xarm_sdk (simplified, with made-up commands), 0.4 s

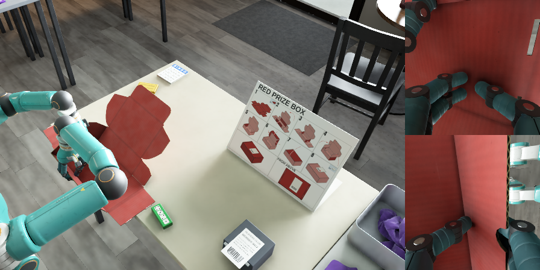R 408 11 825, -13 1 -99, -99 6 13, 0, tips 0 -9 144, 12 7 145, -12 8 145. L 514 65 822, 6 -40 -91, 5 92 -40, 9, tips 0 12 144, 12 -14 146, -12 -15 146. Base. Camera 163 -921 1913, 49 50 -72, 73 -68 2
right.set_servo_cartesian([408.3, 10.7, 825.1, 172.7, -0.1, -93.3])
right.set_gripper_position(0)
right.move_thumb(0.0, -8.9, 143.7)
right.move_index(11.5, 7.1, 145.3)
right.move_middle(-11.5, 8.5, 145.5)
left.set_servo_cartesian([513.9, 64.8, 822.4, -156.5, 4.2, 178.5])
left.set_gripper_position(62)
left.move_thumb(0.0, 11.8, 143.8)
left.move_index(11.5, -14.4, 146.3)
left.move_middle(-11.5, -14.5, 146.4)
base.move(0.0, 0.0, 0.0)

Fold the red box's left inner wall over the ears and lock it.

right.set_servo_cartesian([413.1, 10.4, 835.8, 172.6, 0.1, -93.7])
right.set_gripper_position(59)
right.move_thumb(0.0, -14.0, 143.9)
right.move_index(11.5, 12.7, 145.1)
right.move_middle(-11.5, 13.8, 145.2)
left.set_servo_cartesian([513.1, 63.4, 811.8, -156.5, 3.8, 178.5])
left.set_gripper_position(203)
left.move_thumb(0.0, 32.3, 150.0)
left.move_index(11.5, -14.7, 146.4)
left.move_middle(-11.5, -14.9, 146.6)
